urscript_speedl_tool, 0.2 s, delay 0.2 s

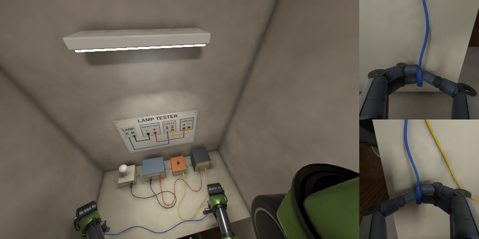R 217 961 160, 1 100 6, -30 -5 95, 5, tips 0 -12 127, 12 9 129, -12 10 130. L -446 956 52, -1 100 0, 11 1 -99, 4, tips 0 13 127, 12 -8 130, -12 -9 130. Base. Camera 1843, 0 68 73, 100 0 0

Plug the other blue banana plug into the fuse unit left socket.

speedl(in_tool([0.070, 0.168, -0.001, -0.08, 0.07, -1.08]), a=5) # right
rq_move(255) # right
set_thumb([0.000, 0.000, 0.000]) # right
set_index([0.000, 0.000, 0.000]) # right
set_middle([0.000, 0.000, 0.000]) # right
speedl(in_tool([0.022, -0.119, -0.007, 0.13, 0.10, 1.04]), a=5) # left
rq_move(255) # left
set_thumb([0.000, 0.000, 0.000]) # left
set_index([0.000, 0.000, 0.000]) # left
set_middle([0.000, 0.000, 0.000]) # left
set_base([0.000, 0.000, 0.00])
